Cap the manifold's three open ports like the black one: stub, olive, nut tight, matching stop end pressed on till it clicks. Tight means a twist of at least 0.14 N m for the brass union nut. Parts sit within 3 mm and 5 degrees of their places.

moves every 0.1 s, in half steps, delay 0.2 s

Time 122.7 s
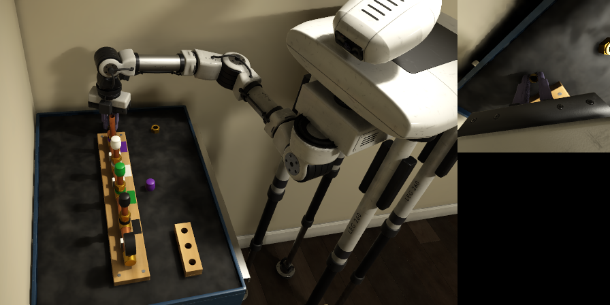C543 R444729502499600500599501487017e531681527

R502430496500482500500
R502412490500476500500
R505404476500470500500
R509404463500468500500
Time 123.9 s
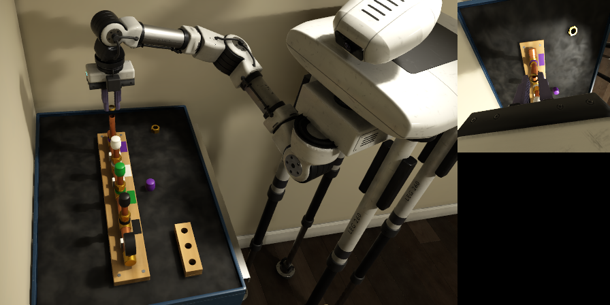C543 R450692477499600500591501541017e526663518

hold
hold
R499510502
R499520502
R500522500
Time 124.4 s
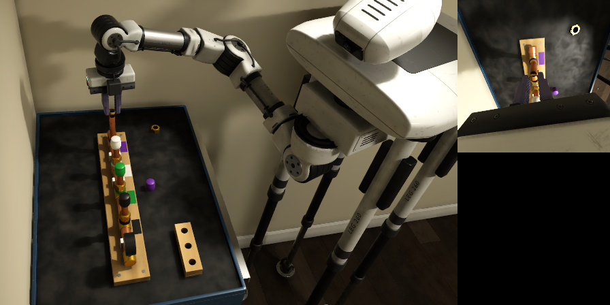C543 R450693477499600500591501541017e526663518

R500518500
hold
R500502500
hold
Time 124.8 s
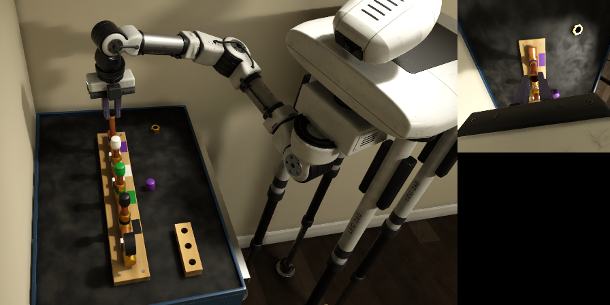C543 R450697477499600500591501541017e526665519

hold
R500514500
R500530500
R498544499
R498550499e507514509
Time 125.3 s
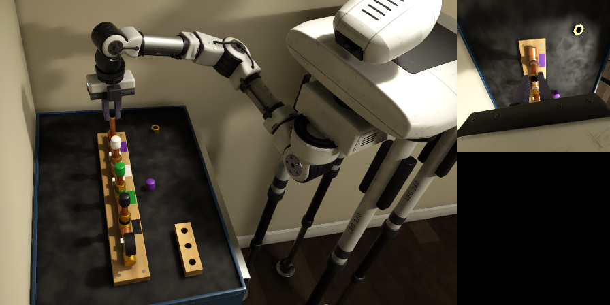C543 R450699477499600500591501541017e526667520

R500548500e512496507
R500538500e510498506
R500526500
R500520500499500502525
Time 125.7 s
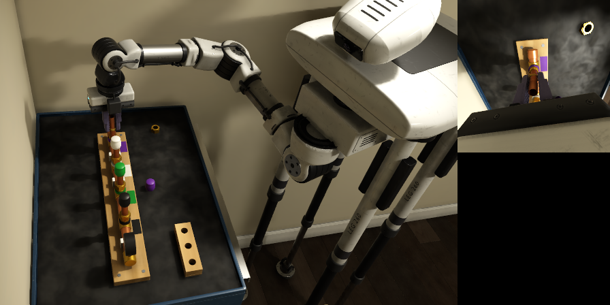C543 R450710477499600500591501541017e528668521

R500510500
hold
hold
hold
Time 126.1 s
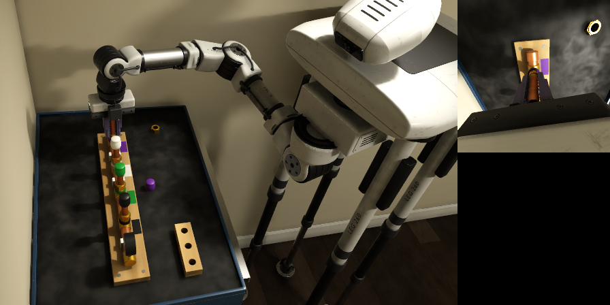C543 R450712477498600500591502541017e528669522

hold
hold
hold
R500480500500496500500
R500456500500492500500
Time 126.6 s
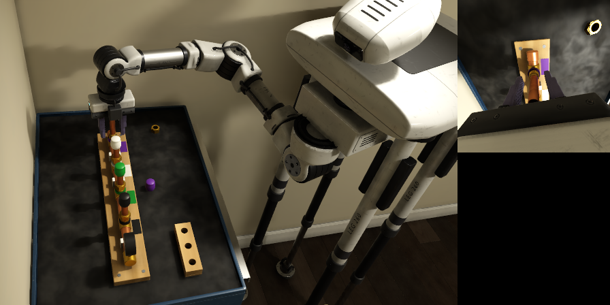C543 R450712477498600500591502541042e528669522

R500428500501486498500
R503410503501482498500
R512406514500474500500
R526422526498470499500
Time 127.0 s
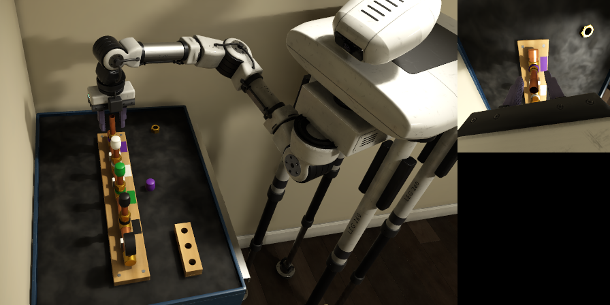C543 R450701477499600500587501548042e528663519

R543472544500468500500
R552524556500470500500
R555558562500474500500e567534558
R554572559500478500500e574520550
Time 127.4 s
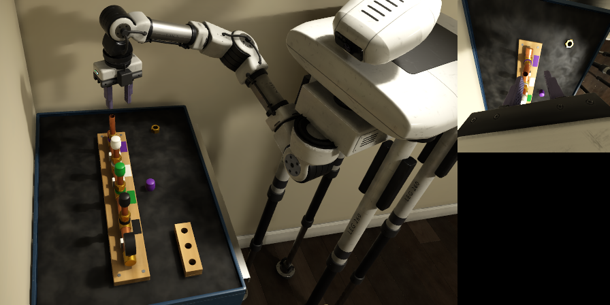C543 R457690484498600500574501567042e536662525

R555578555500480500500e575520544
R554576553500480500500
R550576553500480500500
R545572549501482498500
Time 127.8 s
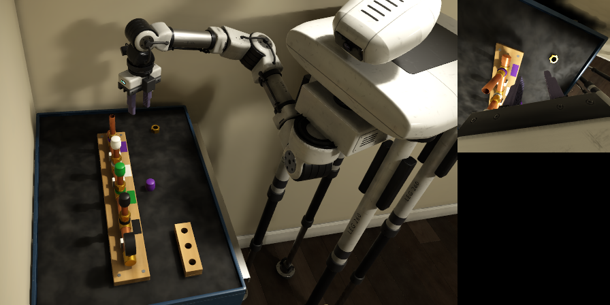C543 R469705497498600500562501578042e552668535

R531560530501486498500
R516544513500492500500
R505524504500496500500
hold
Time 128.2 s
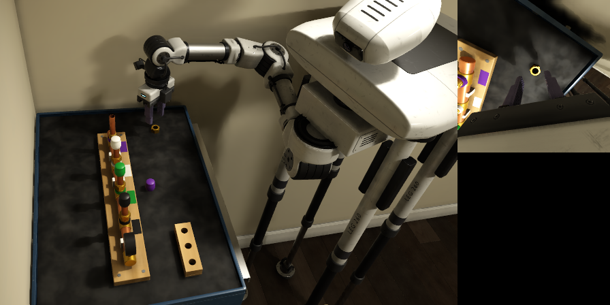C543 R477721505498600500552501586042e560677540

hold
hold
R499516497
R500530496500502500500
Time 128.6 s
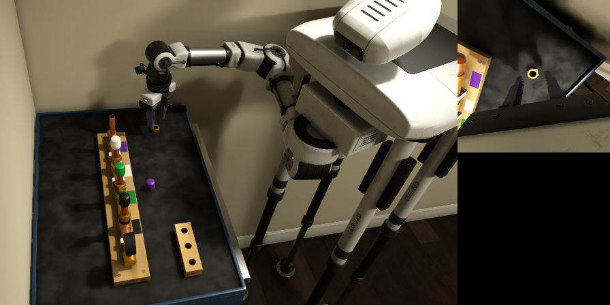C543 R477722505499600500551501586042e560677540

R499536497
R500532500
R500520500
hold
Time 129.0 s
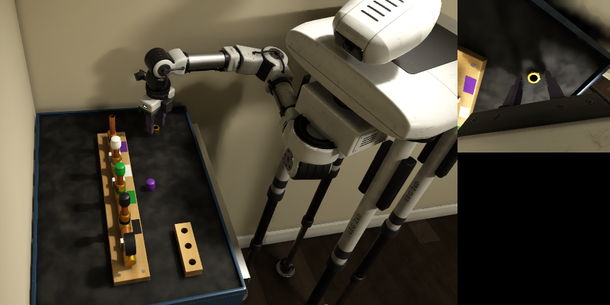C543 R477728505499600500552501586042e560681541

hold
R500500500500500500460
R500500500500500500460
R500500500500500500460
hold
R500500500500500500462
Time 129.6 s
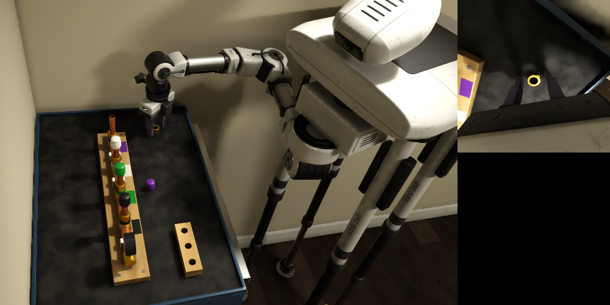C543 R477729505498600500552501586038e560681541

hold
hold
hold
R500480500500496500500
R498458499500492500500
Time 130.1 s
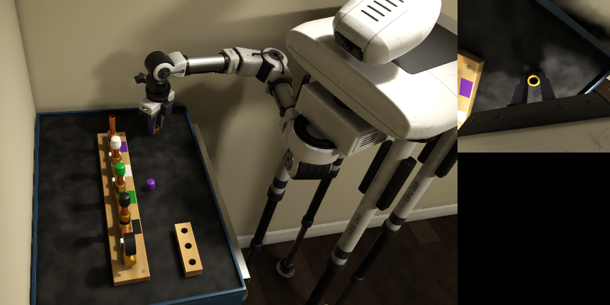C543 R477729505499600500551501586023e560681541

R494434493500486500500
R488416486500480500500e482454486
R477410477500476500500e474426474
R467412465501474498500e460426466
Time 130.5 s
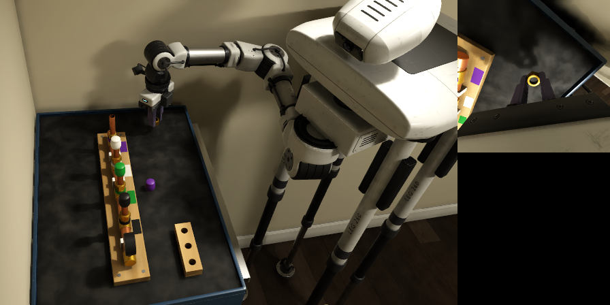C543 R475714503498600500541501591023e558674539

R455422453500474500500e444450464
R445434445500476500500
R439444438500476500500
R436452435500478500500
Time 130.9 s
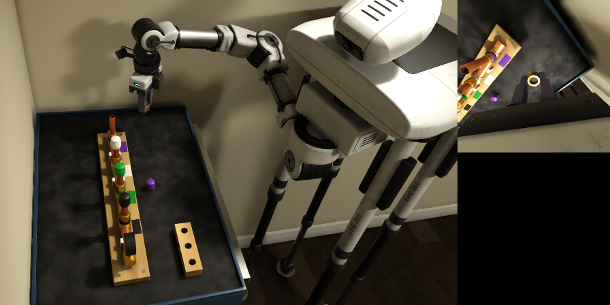C543 R465697492499600500523500597023e547662531

R438460435500480500500
R442468441500480500500
R459490457499482502500
R477512477501488503500
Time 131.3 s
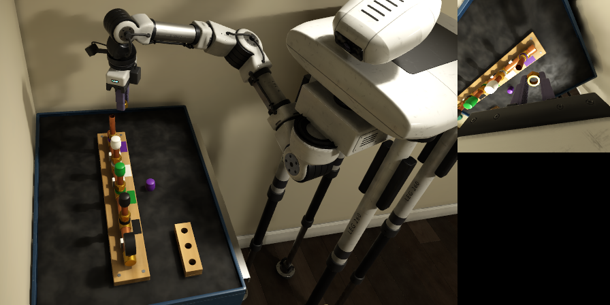C543 R453689480500600500509500600023e531658519

R490514494500494500500
R499504497500498500500
hold
hold
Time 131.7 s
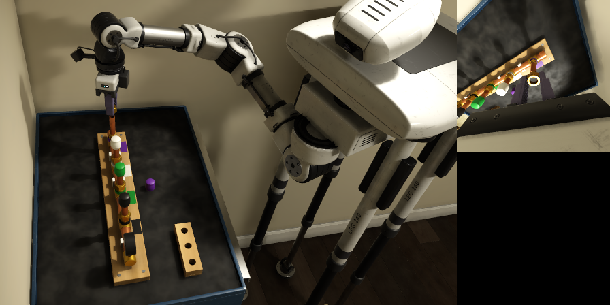C543 R450691477499600500503500600023e527659517

hold
hold
R500512500
R500522500
R500524500
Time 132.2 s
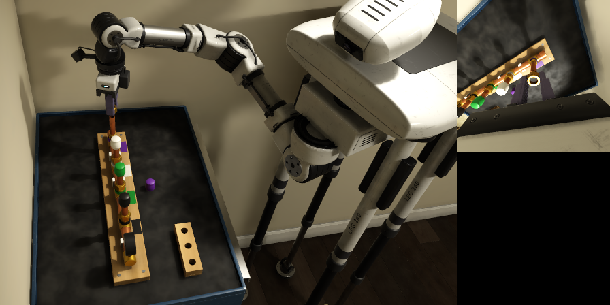C543 R450691477499600500503500600023e528660517

R500520500
R500518500
R500518500
R500518500
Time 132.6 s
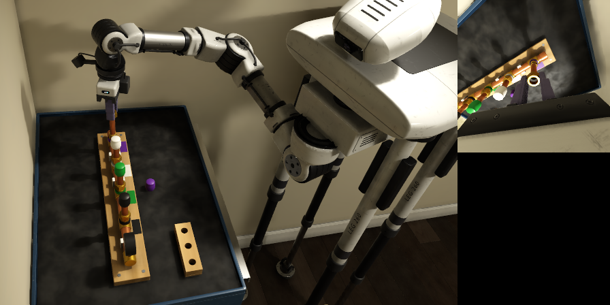C543 R450697477499600500503500600023e528662518

R499518502
hold
R500504500
hold
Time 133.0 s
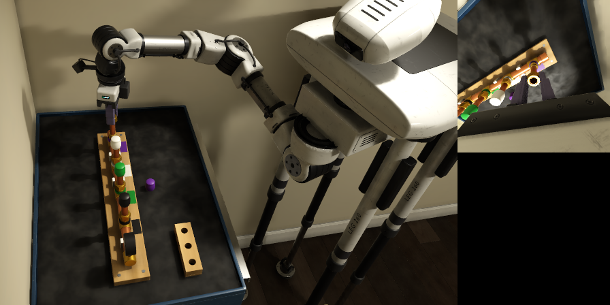C543 R450700477499600500503500600023e528664519

hold
R500518500
R500536500
R500548500
R500548500
